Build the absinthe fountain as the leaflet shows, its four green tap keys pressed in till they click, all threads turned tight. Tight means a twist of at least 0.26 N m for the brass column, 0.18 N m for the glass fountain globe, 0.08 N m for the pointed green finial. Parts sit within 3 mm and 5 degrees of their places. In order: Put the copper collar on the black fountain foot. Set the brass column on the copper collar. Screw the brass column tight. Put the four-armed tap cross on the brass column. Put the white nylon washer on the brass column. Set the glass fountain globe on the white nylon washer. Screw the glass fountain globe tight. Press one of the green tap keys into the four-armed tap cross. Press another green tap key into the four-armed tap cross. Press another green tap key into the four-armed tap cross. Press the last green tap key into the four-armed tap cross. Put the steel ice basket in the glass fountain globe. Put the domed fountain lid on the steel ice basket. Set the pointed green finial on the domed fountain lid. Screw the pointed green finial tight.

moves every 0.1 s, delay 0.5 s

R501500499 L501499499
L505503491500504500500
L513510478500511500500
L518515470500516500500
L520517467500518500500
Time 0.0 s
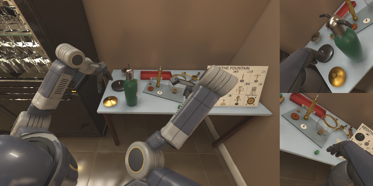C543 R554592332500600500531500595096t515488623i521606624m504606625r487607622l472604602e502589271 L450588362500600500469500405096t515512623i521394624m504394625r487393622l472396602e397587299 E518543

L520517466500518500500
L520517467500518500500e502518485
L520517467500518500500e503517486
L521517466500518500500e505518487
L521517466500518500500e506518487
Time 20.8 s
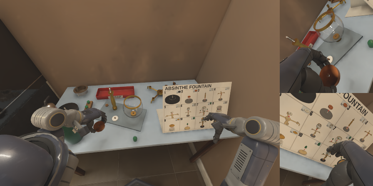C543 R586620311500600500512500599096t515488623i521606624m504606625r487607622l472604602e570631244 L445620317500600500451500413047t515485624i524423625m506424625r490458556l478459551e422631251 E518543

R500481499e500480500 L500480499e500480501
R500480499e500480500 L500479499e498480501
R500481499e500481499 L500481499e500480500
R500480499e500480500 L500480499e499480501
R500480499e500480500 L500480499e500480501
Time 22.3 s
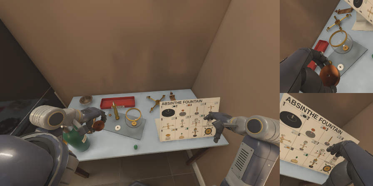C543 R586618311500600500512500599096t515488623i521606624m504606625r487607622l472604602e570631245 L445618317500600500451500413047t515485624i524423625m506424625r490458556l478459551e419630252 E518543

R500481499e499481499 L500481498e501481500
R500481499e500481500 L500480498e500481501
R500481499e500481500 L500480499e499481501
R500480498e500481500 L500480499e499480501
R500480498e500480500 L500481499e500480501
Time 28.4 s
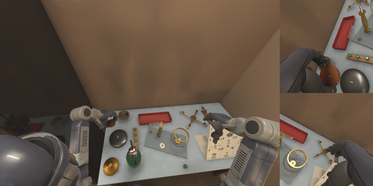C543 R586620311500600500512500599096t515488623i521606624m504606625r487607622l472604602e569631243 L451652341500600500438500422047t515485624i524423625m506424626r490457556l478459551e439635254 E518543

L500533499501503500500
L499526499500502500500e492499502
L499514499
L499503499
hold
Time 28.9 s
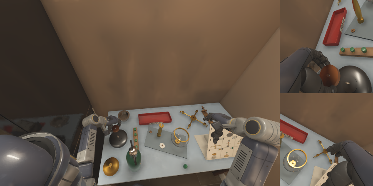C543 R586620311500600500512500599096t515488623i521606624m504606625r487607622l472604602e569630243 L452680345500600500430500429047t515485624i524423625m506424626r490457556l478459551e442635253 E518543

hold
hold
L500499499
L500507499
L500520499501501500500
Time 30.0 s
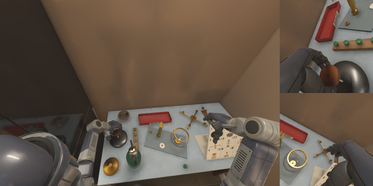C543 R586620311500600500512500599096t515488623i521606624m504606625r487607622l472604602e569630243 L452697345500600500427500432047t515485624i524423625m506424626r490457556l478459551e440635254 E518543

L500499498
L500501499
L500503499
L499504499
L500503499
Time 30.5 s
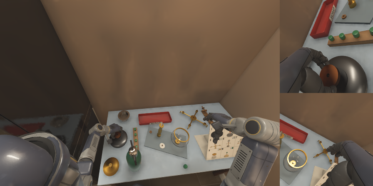C543 R586620311500600500512500599096t515488623i521606624m504606625r487607622l472604602e569630243 L452706346500600501427501432047t515485624i524423625m506424626r490457556l478459551e438635256 E518543

L500503499
L500503499i498511498
L500502499
hold
hold
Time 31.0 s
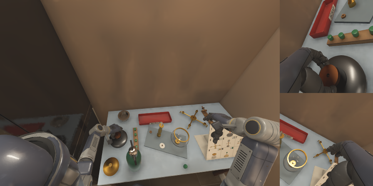C543 R586620311500600500512500599096t515488623i521606624m504606625r487607622l472604602e569630243 L452708346500600501427501432047t515485624i524423625m506424626r490457556l478459551e438635256 E518543

hold
L500505499
L500512499
L499512499
L500508499
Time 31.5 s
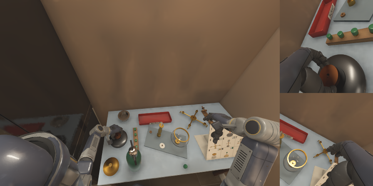C543 R586620311500600500512500599096t515488623i521606624m504606625r487607622l472604602e569630243 L452709346500600501427501432047t515485624i523423625m506424626r490457556l478459551e437635257 E518543

L500504499
L500500499
hold
hold
Lt501483498i499508499m500508498
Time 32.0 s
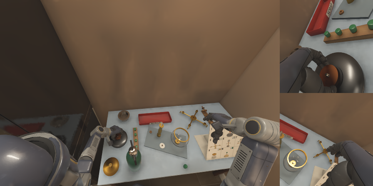C543 R586620311500600500512500599096t515488623i521606624m504606625r487607622l472604602e569630243 L452714346500600501427501432047t515485624i523423625m506424626r490457556l478459551e436634258 E518543

Lt500494500i500503500m500503500
Lt500501500i500499500m500499500
Lt500502500i500498500m500498500
Lt500503500i500497500m500497500
Lt500504500i500496500m500496500
Lt500508500i500491500m500490500r500502503l500500503
Lt500506500r500501503l500501503
L500500499t500503500m500494499r500502506l501502506
Lr500501504l501501503
Ll500500503
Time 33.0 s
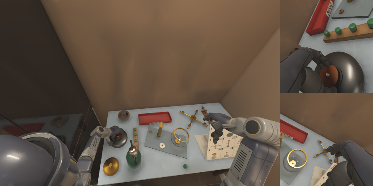C543 R586620311500600500512500599096t515488623i521606624m504606625r487607622l472604602e569630243 L452715346500600501427501432052t515488624i524421626m506422626r490457556l478459551e436634259 E518543

Lr500500502l500500502
hold
Lr500500502
L500497499r500500502l501500501
L500486499
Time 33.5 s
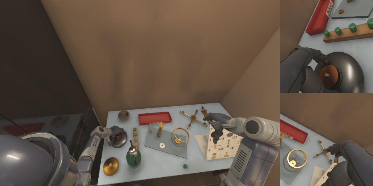C543 R586620311500600500512500599096t515488623i521606624m504606625r487607622l472604602e569630243 L452715346500600501427501432068t515495625i524412626m506412625r490459562l478460556e436634259 E518543

L500475499
L500470499r500501501
L500471498l500501501e504501493
L500482499
hold
hold
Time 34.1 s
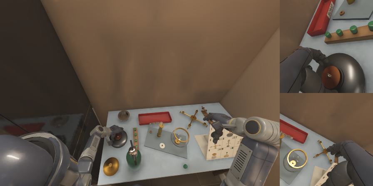C543 R586620311500600500512500599096t515488623i521606624m504606625r487607622l472604602e569630243 L452712346500600501427501432068t515495625i524412626m506411625r490459565l479460559e437634258 E518543

L500500499
L502498500t500497500i500503500m500503500
L514493506500498499500t500495500i500502500l501499499
L526488514500495500500t500498500i500502500l501500500
L534485519500494500500t500493500i500503500m500504500r500499499l500500499
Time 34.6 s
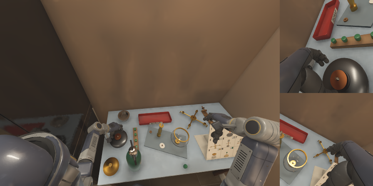C543 R586620311500600500512500599096t515488623i521606624m504606625r487607622l472604602e569630243 L452701346500600501427501431068t515495625i524412626m506411625r490460566l478461560e439635255 E518543

L538482521501494500500t500501500i500501500m500501500r500499500l500500501
L540481520501494500500t500501500l500499500
L542481518500494500500l501500500
L542481515500493500500
L543480512500493499500
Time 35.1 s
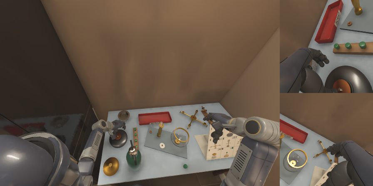C543 R586620311500600500512500599096t515488623i521606624m504606625r487607622l472604602e569630243 L460698350500600501431500428062t515491625i524414626m506414625r490460566l479461560e438635257 E518543

L544480509500494499500
L544480505500494500500
L544480501501493500500
L545480498501493499500e511493524
L545480494500493499500
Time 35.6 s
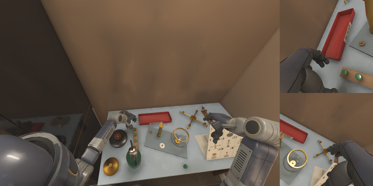C543 R586620311500600500512500599096t515488623i521606624m504606625r487607622l472604602e569630243 L483688360499600501439500420061t515491625i524415626m506415625r490459566l479461559e434633268 E518543

L544480491500493500500
L543481487500494500500
L542482485500494499500
L540483484499494499500
L536484484499494500500
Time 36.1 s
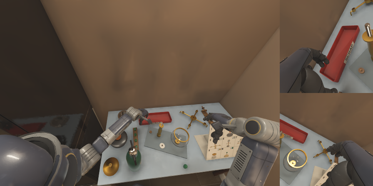C543 R586620311500600500512500599096t515488623i521606624m504606625r487607622l472604602e569631243 L508677362500600501449501414061t515491625i524415626m506415625r490459566l479461559e438630282 E518543

L531486486500495500500
L525488488500496500500e517491512
L513493492e509494508
L503498497
hold
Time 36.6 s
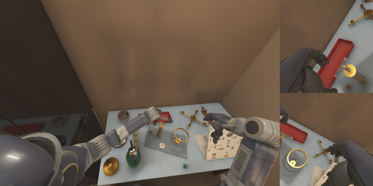C543 R586620311500600500512500599096t515488623i521606624m504606625r487607622l472604602e569631243 L531667355500600500460500408061t515491625i524415626m506415625r490459566l479461559e450626292 E518543

hold
hold
hold
L498499499
hold
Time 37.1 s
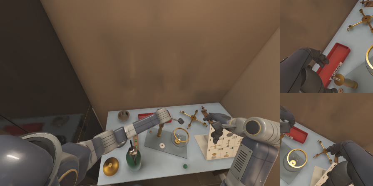C543 R586620311500600500512500599096t515488623i521606624m504606625r487607622l472604602e569631243 L540663351499600500465500406061t515491625i524415626m506415625r490459566l479461559e458622297 E518543

hold
hold
L499516500t500496500i500505500m500505500
L499532500
L499534499t500496500i500505500m500505500
L499528499t500496500i500505500m500505500
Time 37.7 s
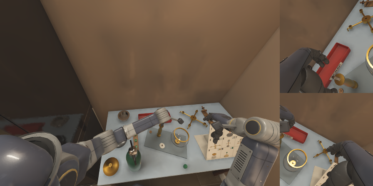C543 R586620311500600500512500599096t515488623i521606624m504606625r487607622l472604602e569630243 L540663351499600500464500407061t515491625i524415626m506415625r490459566l479461559e457623297 E518543

L499519499t500496500i500505500m500505500
L499511499t500496500i500505500m500505500
L499505499t500496500i500505500m500505500
Lt500496500i500506500m500505500
Lt500495500i500506500m500505500
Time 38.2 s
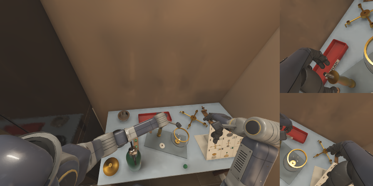C543 R586620311500600500512500599096t515488623i521606624m504606625r487607622l472604602e569630243 L540675351499600500464499407052t515487625i524420626m506420625r490459566l479461559e458624295 E518543

Lt500495500i500506500m500505500
Lt500495500i500506500m500505500
Lt500498500i500503500m501502500
Lt501487497i499506498m500505498r500500499l500500499
Lt502473492i498512496m500510496r500500497l500500498
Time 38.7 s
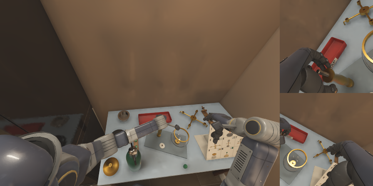C543 R586620311500600500512500599096t515488623i521606624m504606625r487607622l472604602e569630243 L540680351499600500464500407038t515481625i524429626m506428625r490459566l479461559e458625293 E518543

Lt504464487i498517494m499515493l500500497
Lt503466487m499516493r500500497
Lt503465487i497519494m499517493r500500497l501499497
Lr500500497
Lr500500497l501499498
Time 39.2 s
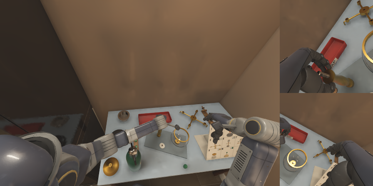C543 R586620311500600500512500599096t515488623i521606624m504606625r487607622l472604602e569630243 L540680351499600500464500407030t515478625i524433626m506432625r490459565l479461559e458625293 E518543

Lr500499497l500500498
L499498499
L499491499r500499497l500500498
L498483499
L494478499501502499500e492499503
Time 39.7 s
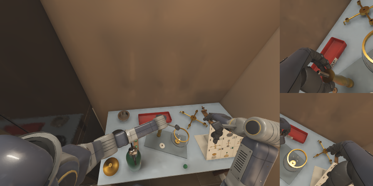C543 R586620311500600500512500599096t515488623i521606624m504606625r487607622l472604602e569630243 L540680351499600500464500407028t515476624i523434626m505433625r490460561l479460555e458625293 E518543

L487477498501504500500i498519493r500499499l500499499
L474478498500506500500
L464480497499508500500
L456482496500509500500
L453483496500510500500
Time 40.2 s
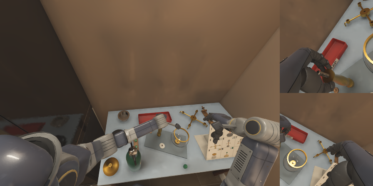C543 R586620311500600500512500599096t515488623i521606624m504606625r487607622l472604602e569630243 L539676351500600500464500407028t515476624i523434626m505433625r490458557l479460552e457625293 E518543

L452484495500510500500
L451484495500510500500e482507473
L451485496500510501500
L452485496500510501500
L451486496499511501500
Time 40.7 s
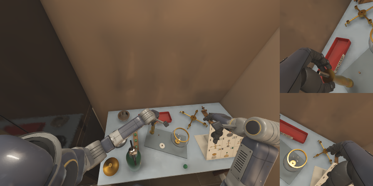C543 R586620311500600500512500599096t515488623i521606624m504606625r487607622l472604602e569630243 L522665350500600500452500413028t515476624i524434625m505433625r490458556l478459551e445629286 E518543

L451486496499511500500
L451486496500510500500
L451486495500510501500
L451487495499510501500e483495502
L452488496499510500500e480493505
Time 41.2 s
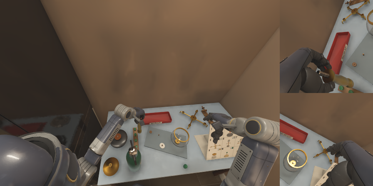C543 R586620311500600500512500599096t515488623i521606624m504606625r487607622l472604602e569630243 L495657348500600501436501423028t515476624i524434625m505433625r490458556l478459551e437633269 E518543

L456491497499509500500e481494505
L462494497500508501500e484494504
L472501497500506501500e490496501
L483508497500504500500e495499499
L493506498
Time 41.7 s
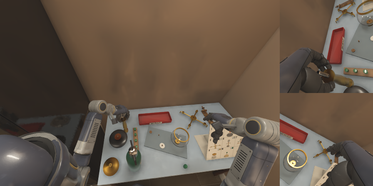C543 R586620311500600500512500599096t515488623i521606624m504606625r487607622l472604602e569631243 L468650346500600501422500437028t515476624i524434625m505433625r490458556l478459551e433633265 E518543

hold
L500498499
hold
hold
hold
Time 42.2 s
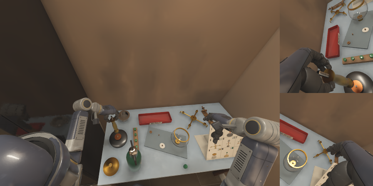C543 R586620311500600500512500599096t515488623i521606624m504606625r487607622l472604602e570630243 L452651345500600500415501447028t515476624i524434625m505433625r490458556l478459551e427631265 E518543

L501499498
hold
L501498498
hold
hold
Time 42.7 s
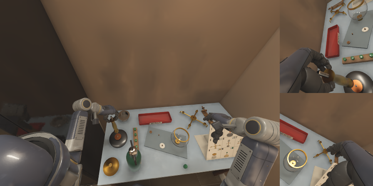C543 R586620311500600500512500599096t515488623i521606624m504606625r487607622l472604602e569630243 L452651346500600500415500447028t515476624i524434625m505433625r490458556l478459551e426631265 E518543

hold
L501514499499500501500
L501530499
L501535499499500501500
L500532499
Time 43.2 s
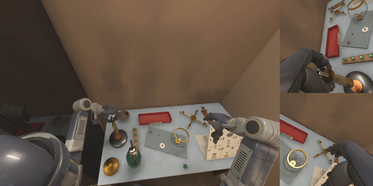C543 R586620311500600500512500599096t515488623i521606624m504606625r487607622l472604602e569630243 L452651345500600500415500447028t515476624i524434625m505433625r490458556l478459551e427631265 E518543

L500519499
hold
hold
hold
L500500499
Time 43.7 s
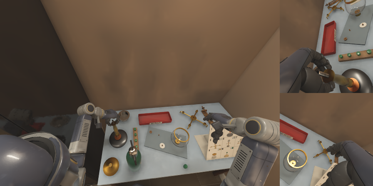C543 R586620311500600500512500599096t515488623i521606624m504606625r487607622l472604602e569630243 L452664345499600498415498447028t515476624i524434625m505433625r490458556l478459551e430633262 E518543

L499502500
L499502500
L499502499
L500502499
L500502498
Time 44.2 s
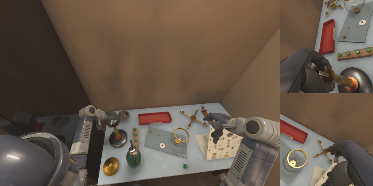C543 R586620311500600500512500599096t515488623i521606624m504606625r487607622l472604602e569630243 L452667346499600499415498447028t515476624i524434625m505433625r490458556l478459551e432633261 E518543

hold
L500502499
Lt505465486i497520493r499499499l500499500
hold
hold
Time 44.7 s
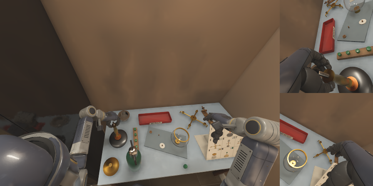C543 R586620311500600500512500599096t515488623i521606624m504606625r487607622l472604602e569630243 L452669346499600499415498447028t515476624i524434625m505433625r490458556l478459551e432633261 E518543

L500498498
L500494498
L500494499
hold
hold
L501498498501500501500
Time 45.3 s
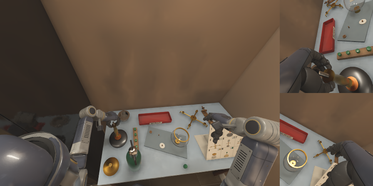C543 R586620311500600500512500599096t515488623i521606624m504606625r487607622l472604602e569630243 L452669346499600499415498447027t515476624i525434625m505433625r490457556l478458551e432633261 E518543

hold
L501499498
L501498498501500500500
hold
L500498499
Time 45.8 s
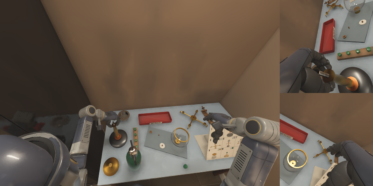C543 R586620311500600500512500599096t515488623i521606624m504606625r487607622l472604602e569630243 L452667346499600499415498447028t515476624i525434625m505433625r490457556l478458551e432633261 E518543

L500499499
L500500499
L501501499
L501501499
L501501499
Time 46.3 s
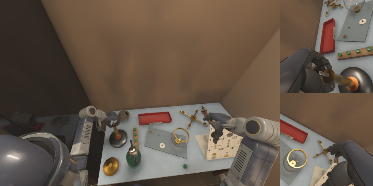C543 R586620311500600500512500599096t515488623i521606624m504606625r487607622l472604602e569630243 L452667345498600500415498447028t515476624i525434625m505433625r490457556l478458551e433634260 E518543

L501501499
L500500500
hold
L499500499
L499500498
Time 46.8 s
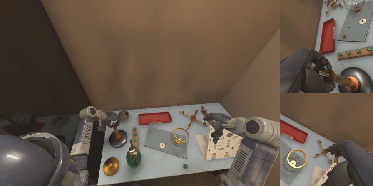C543 R586620311500600500512500599096t515488623i521606624m504606625r487607622l472604602e569630243 L452668346498600500415498447028t515476624i525434625m505433625r490457556l478458551e433634260 E518543

hold
L500500497
hold
L500500498
hold
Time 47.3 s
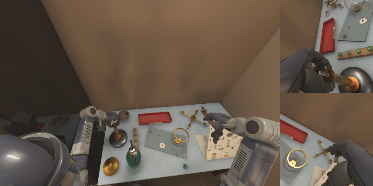C543 R586620311500600500512500599096t515488623i521606624m504606625r487607622l472604602e569630243 L452669346498600500415498447028t515476624i525434625m505433625r490457556l478458551e433634261 E518543

L501500499
hold
L501500499
L501500500
Lt504465487i496521492m501516493
L500500500
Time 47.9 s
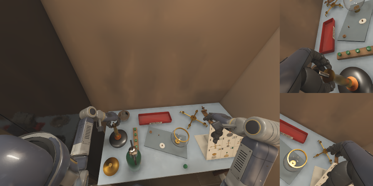C543 R586620311500600500512500599096t515488623i521606624m504606625r487607622l472604602e569630243 L452669346498600500415498447028t515476624i525434625m505433625r490457556l478458551e434634260 E518543

L499500500
hold
L499502499
L499503498
hold
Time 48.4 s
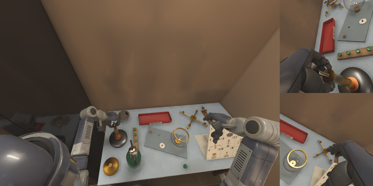C543 R586620311500600500512500599096t515488623i521606624m504606625r487607622l472604602e569630243 L453669346498600500415498447028t515476624i524434625m506433625r490457556l478458551e433634260 E518543

L500503498
hold
hold
L500499499
L500495498
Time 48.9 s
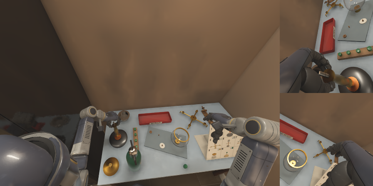C543 R586620311500600500512500599096t515488623i521606624m504606625r487607622l472604602e569630244 L452669346498600500415498447028t515476624i524434625m507433625r490457556l478458551e433634261 E518543

L499495499
hold
hold
L501497498
hold
L500498499499500500500
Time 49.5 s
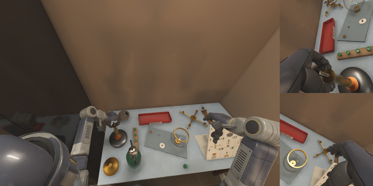C543 R586620311500600500512500599096t515488623i521606624m504606625r487607622l472604602e569630243 L452668346498600500415498447028t515476624i524434625m507433625r490457556l478458551e433634260 E518543

hold
hold
hold
L500499499
L500500499
